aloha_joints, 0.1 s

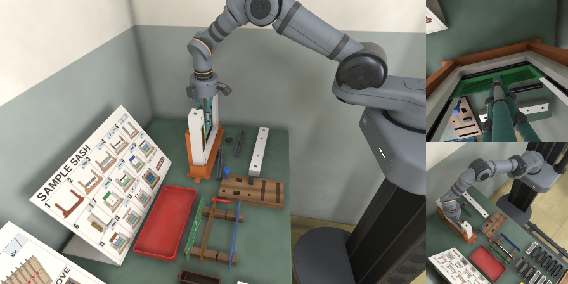R joints 14 4 56 76 -15 56 -59, 642 -179 905, 0 0 -100, 44 -90 0, 9. Torso joints 825. Base. Camera 478 600 1468, 14 -76 -64, -99 -15 -3
[0.253, 0.063, 0.984, 1.331, -0.257, 0.969, -1.033, 0.07, 0.825, 0.000, 0.000, 0.000]

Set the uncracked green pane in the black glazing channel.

[0.252, 0.062, 0.987, 1.327, -0.257, 0.970, -1.030, 0.00, 0.825, 0.000, 0.000, 0.000]
